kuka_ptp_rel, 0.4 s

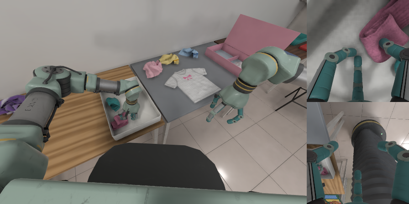R joints 90 62 -87 124 -113 107 26, 377 -259 1000, -10 14 -98, -99 -6 10, 89, tips 0 -53 147, 46 26 146, -46 26 147. L joints 82 26 -112 96 -127 89 155, 465 159 804, -5 16 -99, -30 94 17, 37, tips 0 56 147, 10 -6 146, -10 -6 147. Torso joints 396. Base. Head 3 52. Camera 102 2 1424, 62 3 -79, 5 -100 0

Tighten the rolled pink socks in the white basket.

R: GRIP(90.0)
L: PTP_REL {A1 0.00, A2 -0.17, A3 -0.48, A4 0.07, A5 -0.72, A6 0.19, A7 0.51}
L: GRIP(30.1)
L: SET_thumb({thumb_x 0.0, thumb_y -5.3, thumb_z -0.2})
L: SET_index({index_x -2.2, index_y 1.0, index_z 0.0})
L: SET_middle({middle_x 2.2, middle_y 1.0, middle_z 0.0})
